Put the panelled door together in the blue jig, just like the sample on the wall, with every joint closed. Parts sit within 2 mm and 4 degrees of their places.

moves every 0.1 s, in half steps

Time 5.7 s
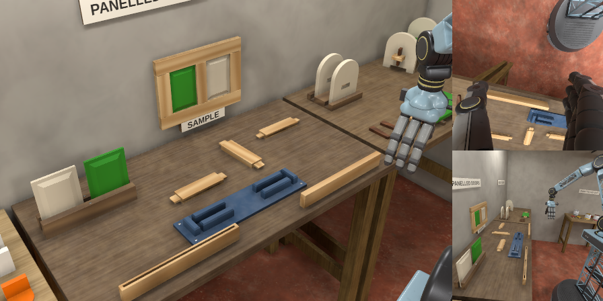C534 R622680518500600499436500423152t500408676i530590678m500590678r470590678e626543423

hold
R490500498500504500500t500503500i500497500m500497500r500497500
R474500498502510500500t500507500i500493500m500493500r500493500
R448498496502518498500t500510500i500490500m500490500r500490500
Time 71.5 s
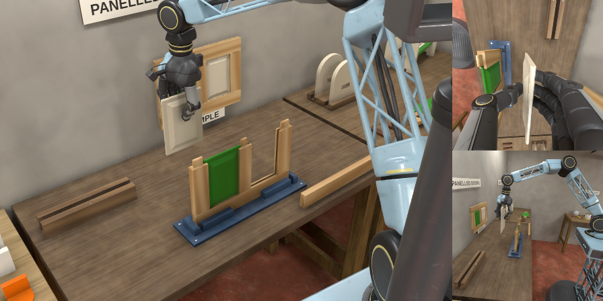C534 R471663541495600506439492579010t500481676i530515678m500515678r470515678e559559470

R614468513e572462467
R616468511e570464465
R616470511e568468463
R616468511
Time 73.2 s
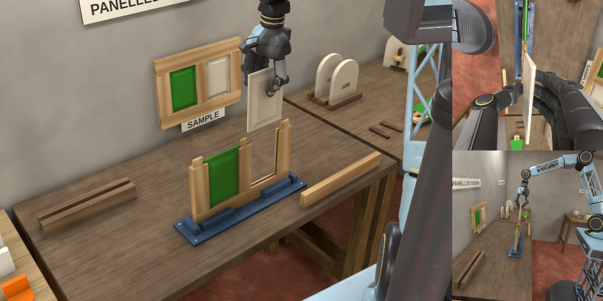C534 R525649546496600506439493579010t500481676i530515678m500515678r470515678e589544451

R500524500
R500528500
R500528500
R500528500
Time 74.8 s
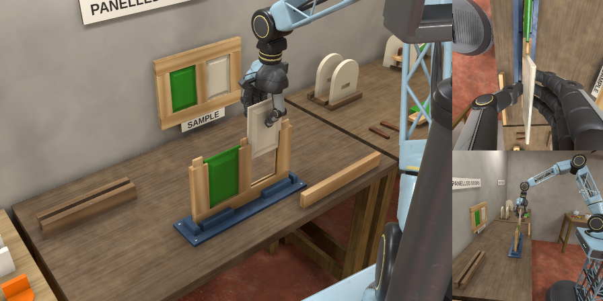C534 R525675546496600505439494579010t500481676i530515678m500515678r470515678e589551460

R502584498e496528536
R500582500e494528536
R500578498e494528534
R500568500e494526530
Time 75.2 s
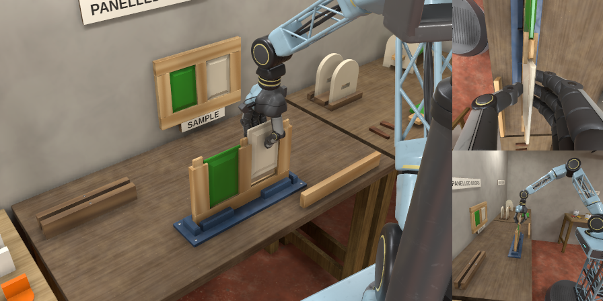C534 R525693546496600505439494579010t500481676i530515678m500515678r470515678e589557468

R502552498
R502536498
R500520498
R500510500
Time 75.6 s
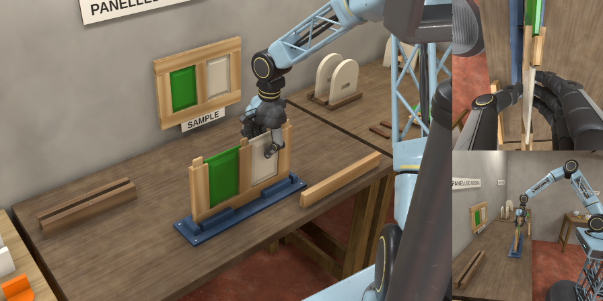C534 R525699546496600505439494579010t500481676i530515678m500515678r470515678e588560472

R500504500
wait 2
Rt500511496i500493498m500493498r500494498
R500498500t500501500i500499500m500499500r500499500
Rt500499500i500501500m500501500r500501500
hold
Rt500500499i500501499m500501499r500501499
Rt500499499
Rt500496500i500505500m500505500r500505500
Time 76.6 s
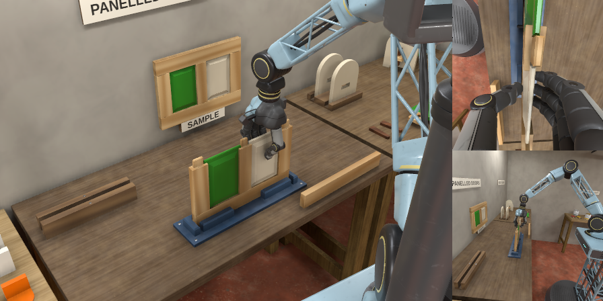C534 R525700546496600505439493579015t500479676i530517678m500517678r470517678e587560472

R500496500t500497500i500504500m500504500r500503500
R500486500t500495500i500506500m500506500r500506500
R500470500i500505500m500505500r500505500
R502448500
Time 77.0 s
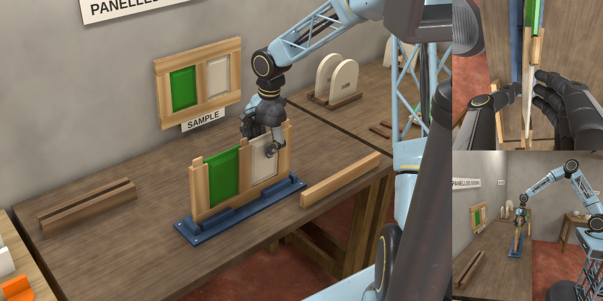C534 R525697546496600505439493579025t500474676i530523678m500523678r470522678e588559470

R504430500
R510420498t500497500i500504500m500504500r500504500e514470464
R522422498m500503500e522472462
R552434500
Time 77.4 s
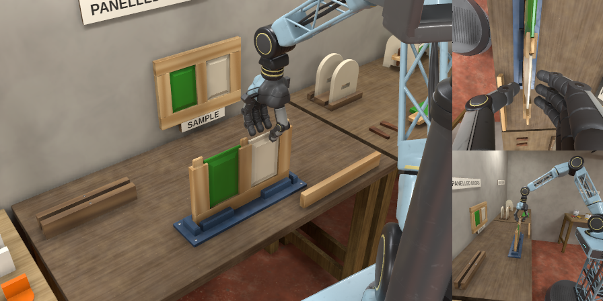C534 R526683546496600505439493579030t500472676i530526678m500526678r470526678e590553463

R578454501
R596484503t500499500
R602516505
R602544509500500500500e552512500
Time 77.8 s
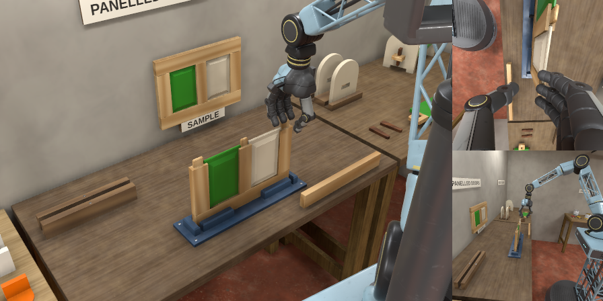C534 R546677547496600505439493579033t500471676i530528678m500527678r470528678e599549456

R596560513
R590572515
R584580519500500500500
R578584521
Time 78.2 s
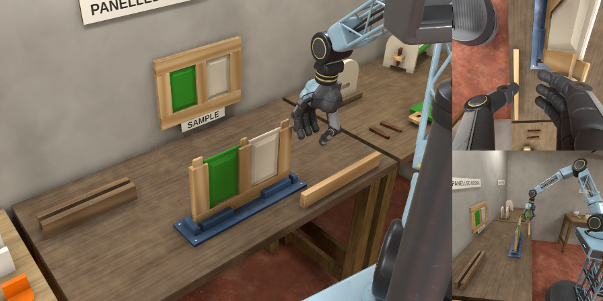C534 R565692550495600505439493579034t500470676i530528678m500527678r470528678e609555460

R576584523502500500500
R572586525e544550538
R570586527
R568584527502500500500
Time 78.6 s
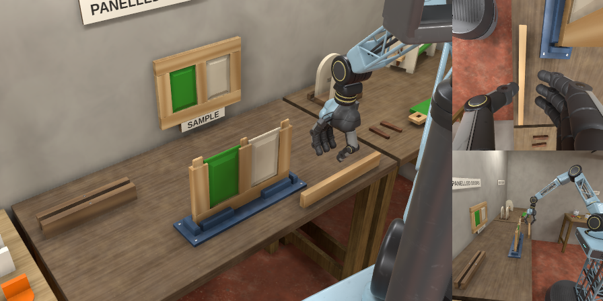C534 R578707554495600506439493579034t500470676i530528678m500527678r470528678e618566469

R558574525
R542556518
R526534514
R512516506
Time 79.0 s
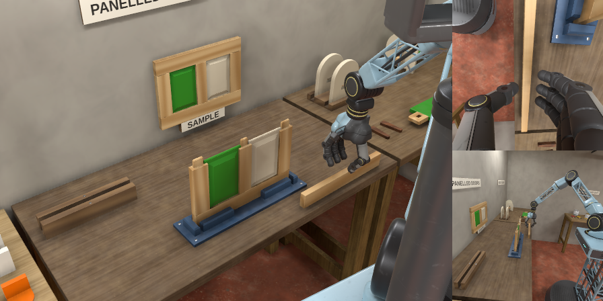C534 R590722559494600506439492579034t500470676i530528678m500527678r470528678e623575474

hold
hold
hold
hold
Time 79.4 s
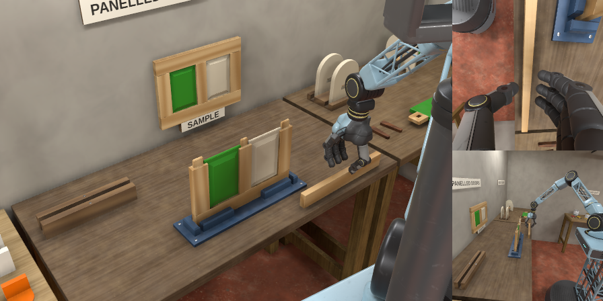C534 R590723560495600506439492579034t500470676i530528678m500527678r470528678e623575474

R498510500
R498524500
R498542500
R500552500t500502500i500498500m500498500r500499500
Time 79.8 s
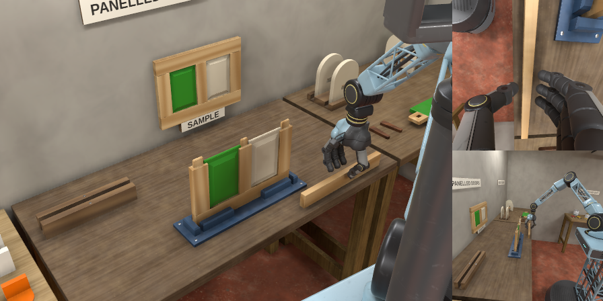C534 R590729560495600506439492578034t500470676i530528678m500527678r470528678e622578477

R500544500t500505500i500494500m500495500r500495500
R500526500t500508500i500491500m500492500r500492500
R500510498t500510500i500489500m500490500r500490500
Rt500507500i500494500m500495500r500490500
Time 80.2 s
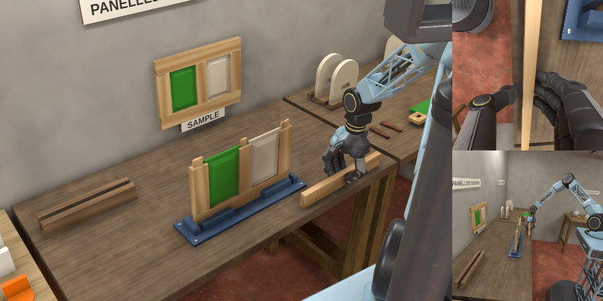C534 R590734560495600506439492579018t500478676i530519679m500519678r470519678e622581480

Rt500505500i500499500m500495500r500495500
Rt500504498i500497498m500497499r500499499
Rt500513495i500491497m500493498r500495498
Rt500521490i500487495m500489495r500490495
R500498500t500523489i500486495m500487495r500488495
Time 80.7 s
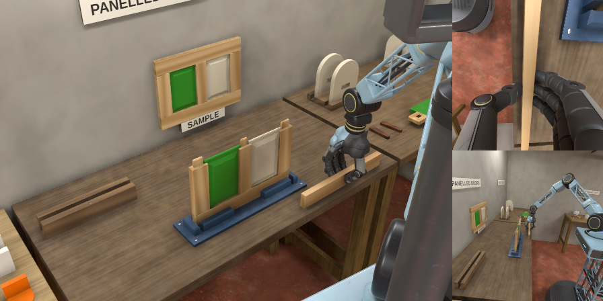C534 R590734560495600506439492579015t500480676i530517678m500518678r470518678e622581480

R496488498
R490474494r500488496e502484488
R472452482e492466478
R454434470e478450468
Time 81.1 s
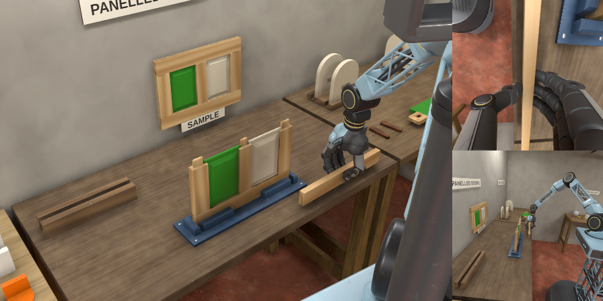C534 R587729558495600507439492579014t500480675i530517678m500517678r470518678e621578477

R434422461
R424420455
R418420455
R416420455
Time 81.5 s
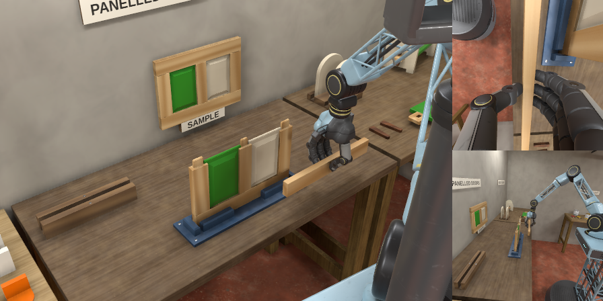C534 R572713549495600507439491578014t500480675i530517678m500517678r470518678e612564468

R414420457e460446458
R414422457e462452458
R414424459e460454458
R412424461498502500500e456458458
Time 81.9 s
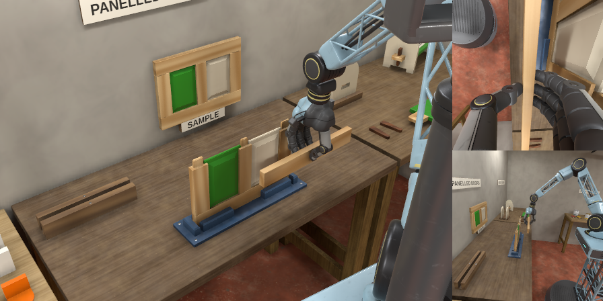C534 R557699541495600507439492578014t500480675i530517678m500517678r470518678e603552459

R410422461
R412424461
R412422461
R412424463
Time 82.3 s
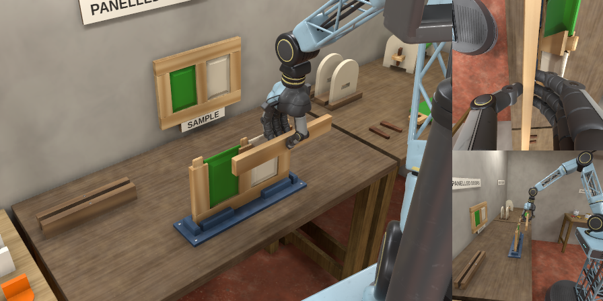C534 R536680532496600507439492579014t500480675i530517678m500517678r470518678e593544450

R416426463e468476464
R422432467
R442448475
R460464482
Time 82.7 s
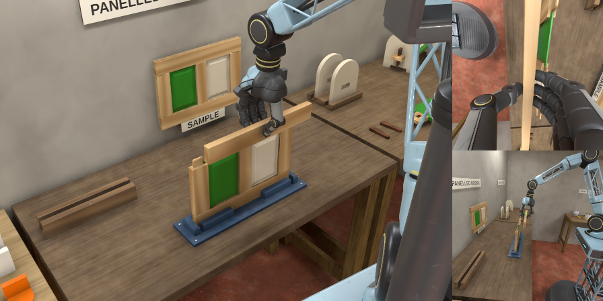C534 R521668526496600507439492579014t500480675i530517678m500517678r470518678e586539442

R482484492
hold
hold
R500498500
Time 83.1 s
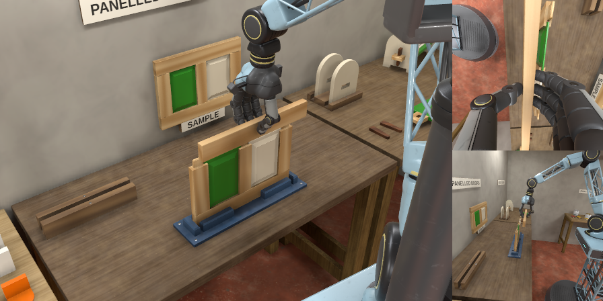C534 R518665524496600506439492579014t500480675i530517678m500517678r470518678e586539442

hold
hold
hold
R500498500
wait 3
R496500504
